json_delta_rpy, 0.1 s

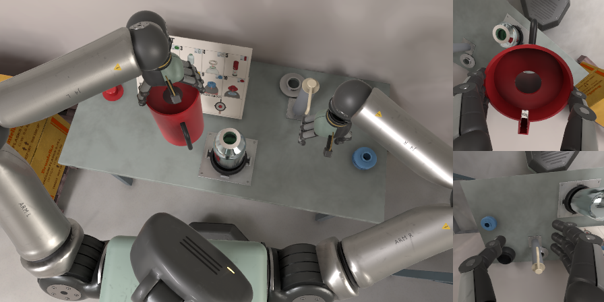R 443 -333 332, 0 0 -100, 15 99 0, 79, tips 0 -49 145, 23 48 147, 0 47 146, -23 47 147. L 497 80 477, 2 -2 -100, -40 92 -3, 126, tips 0 76 144, 23 -74 146, 0 -78 145, -23 -74 146. Base. Camera 112 -74 1225, 30 1 -95, 4 -100 0

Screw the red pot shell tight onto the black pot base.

{"left": {"position": {"x": -4.7, "y": -21.5, "z": 7.0}, "rotation": {"roll": 0.1, "pitch": 0.0, "yaw": -5.5}, "grip": 0.96, "index": {"index_x": 0.0, "index_y": -1.2, "index_z": 0.1}}}
